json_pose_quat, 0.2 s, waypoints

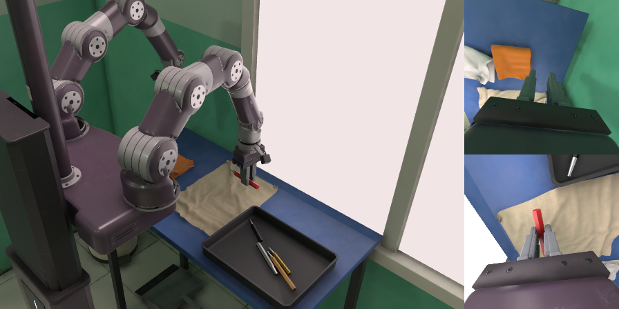R 488 -112 80, -1 -1 -100, -100 6 1, 15. L 515 245 163, 8 1 -100, 100 1 8, 25. Base. Camera -444 -913 1041, 60 56 -58, 69 -72 1
{"right": {"position": [0.488, -0.112, 0.080], "rotation": [0.007, 0.684, -0.730, 0.000], "gripper": 0.015}, "left": {"position": [0.515, 0.245, 0.163], "rotation": [0.024, 0.702, 0.711, 0.030], "gripper": 0.025}, "base": [0.000, 0.000, 0.000]}

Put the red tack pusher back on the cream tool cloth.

{"right": {"position": [0.515, -0.082, 0.064], "rotation": [0.003, 0.700, -0.714, 0.001], "gripper": 0.009}, "left": {"position": [0.515, 0.244, 0.163]}}
